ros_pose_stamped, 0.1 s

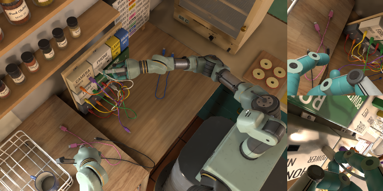R 665 30 277, 66 75 -6, -75 66 -3, 14, tips 0 27 99, 9 3 145, -8 2 145. L 485 337 298, 58 -26 -77, 70 -32 64, 28, tips 0 -29 102, 16 -9 146, -16 -10 147. Base. Camera 148 435 1333, 27 -36 -89, -77 -64 2
right_pose: {position: {x: 0.6654, y: 0.0300, z: 0.2771}, orientation: {x: -0.308, y: 0.658, z: 0.272, w: 0.631}}
right_gripper: {position: 0.0141}
right_thumb: {thumb_x: 0.0000, thumb_y: 0.0274, thumb_z: 0.0986}
right_index: {index_x: 0.0090, index_y: 0.0026, index_z: 0.1450}
right_middle: {middle_x: -0.0081, middle_y: 0.0020, middle_z: 0.1446}
left_pose: {position: {x: 0.4846, y: 0.3370, z: 0.2980}, orientation: {x: 0.790, y: 0.510, z: 0.184, w: 0.286}}
left_gripper: {position: 0.0284}
left_thumb: {thumb_x: 0.0000, thumb_y: -0.0287, thumb_z: 0.1022}
left_index: {index_x: 0.0165, index_y: -0.0091, index_z: 0.1465}
left_middle: {middle_x: -0.0164, middle_y: -0.0097, middle_z: 0.1465}
base: {forward: 0.0000, left: 0.0000, turn_left: 0.000}

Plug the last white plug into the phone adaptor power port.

right_pose: {position: {x: 0.6666, y: 0.0309, z: 0.2772}, orientation: {x: -0.307, y: 0.658, z: 0.271, w: 0.631}}
right_gripper: {position: 0.0241}
right_thumb: {thumb_x: 0.0000, thumb_y: 0.0275, thumb_z: 0.0997}
right_index: {index_x: 0.0159, index_y: 0.0069, index_z: 0.1449}
right_middle: {middle_x: -0.0151, middle_y: 0.0064, middle_z: 0.1445}
left_pose: {position: {x: 0.4849, y: 0.3372, z: 0.2978}, orientation: {x: 0.790, y: 0.510, z: 0.184, w: 0.286}}
left_gripper: {position: 0.0282}
left_thumb: {thumb_x: 0.0000, thumb_y: -0.0286, thumb_z: 0.1017}
left_index: {index_x: 0.0168, index_y: -0.0092, index_z: 0.1466}
left_middle: {middle_x: -0.0163, middle_y: -0.0091, middle_z: 0.1468}
base: {forward: -0.0002, left: 0.0000, turn_left: 0.000}
